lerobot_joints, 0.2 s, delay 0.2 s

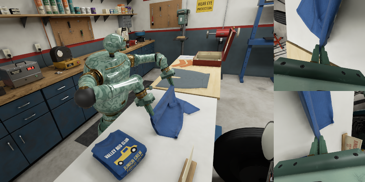R joints 116 51 -103 128 -139 93 -37, 514 -195 136, 43 -1 -90, 90 0 43, 4. L joints 94 60 -78 129 98 -104 10, 516 240 135, 44 -1 -90, -90 0 -44, 4. Torso joints 237. Base. Camera 790 -806 631, -46 77 -45, 88 47 -8
{"right_j1.pos": 115.9, "right_j2.pos": 50.7, "right_j3.pos": -102.7, "right_j4.pos": 128.5, "right_j5.pos": -139.0, "right_j6.pos": 93.3, "right_j7.pos": -36.8, "right_grip.pos": 3, "left_j1.pos": 94.3, "left_j2.pos": 59.9, "left_j3.pos": -78.0, "left_j4.pos": 128.9, "left_j5.pos": 97.8, "left_j6.pos": -103.9, "left_j7.pos": 10.5, "left_grip.pos": 4, "t1.pos": 237.4, "forward.pos": 0.0, "left.pos": 0.0, "turn_left.pos": 0.0}

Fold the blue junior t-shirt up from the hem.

{"right_j1.pos": 111.7, "right_j2.pos": 52.1, "right_j3.pos": -105.2, "right_j4.pos": 135.0, "right_j5.pos": -143.3, "right_j6.pos": 93.9, "right_j7.pos": -30.9, "right_grip.pos": 0, "left_j1.pos": 89.5, "left_j2.pos": 62.8, "left_j3.pos": -80.5, "left_j4.pos": 135.3, "left_j5.pos": 94.1, "left_j6.pos": -102.6, "left_j7.pos": 14.2, "left_grip.pos": 6, "t1.pos": 237.4, "forward.pos": 0.0, "left.pos": -0.2, "turn_left.pos": 0.0}
